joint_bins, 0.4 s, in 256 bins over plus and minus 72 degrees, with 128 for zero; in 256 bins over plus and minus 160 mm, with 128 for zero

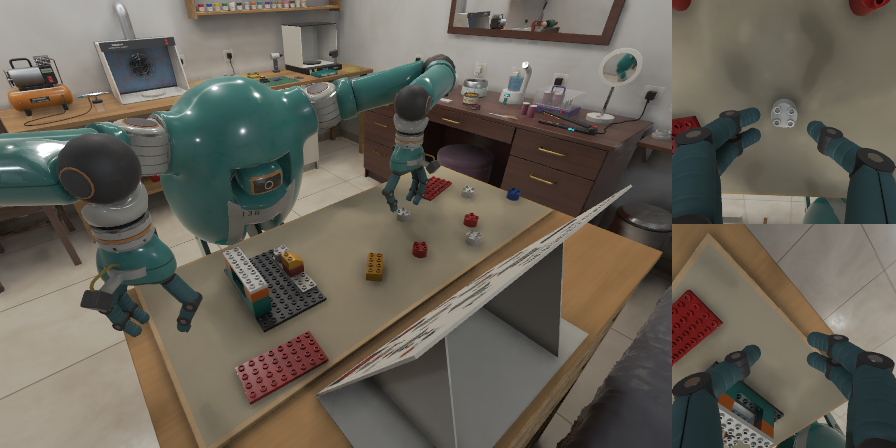R joints 113 91 -71 107 -75 98 -7, 472 -333 954, -3 -4 -100, -64 -77 5, 46, tips 0 -32 145, 12 31 146, -12 31 146. L joints 113 87 -73 127 -76 89 -25, 410 239 909, 0 2 -100, -3 -100 -2, 47, tips 0 32 145, 12 -32 147, -12 -32 147. Torso joints 373. Base. Camera 886 -332 1334, -66 50 -56, 62 79 -2

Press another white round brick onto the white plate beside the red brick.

128 128 128 128 128 128 128 94 128 128 128 128 128 128 128 128 128 128 128 128 128 128 128 128 83 128 125 128 128 132 127 128 131 128 128 128 128 128
